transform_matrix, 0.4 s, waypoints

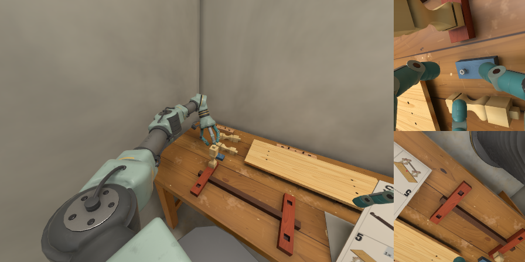R 352 -136 326, 0 0 -100, -37 93 0, 142, tips 0 -82 147, 71 41 147, -71 41 147. L 557 401 108, -14 -56 -81, -44 77 -46, 48, tips 0 32 147, 28 -16 147, -28 -16 147. Base. Head 45 35. Camera 89 63 582, 58 58 -57, 70 -71 0
right matrix: -0.930 -0.368 -0.001 0.352 -0.368 0.930 -0.001 -0.136 0.001 0.000 -1.000 0.326; gripper: 0.142; thumb: 0.000 -0.082 0.147; index: 0.071 0.041 0.147; middle: -0.071 0.041 0.147
left matrix: -0.888 -0.438 -0.140 0.557 -0.292 0.772 -0.564 0.401 0.355 -0.460 -0.814 0.108; gripper: 0.048; thumb: 0.000 0.032 0.147; index: 0.028 -0.016 0.147; middle: -0.028 -0.016 0.147
base: 0.000 0.000 0.000
head: 0.778 0.605

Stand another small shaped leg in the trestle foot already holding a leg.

right matrix: -0.930 -0.368 -0.001 0.352 -0.368 0.930 0.000 -0.136 0.001 0.000 -1.000 0.326
left matrix: -0.977 0.150 -0.152 0.587 0.196 0.912 -0.359 0.394 0.085 -0.381 -0.921 0.110; middle: -0.029 -0.016 0.146
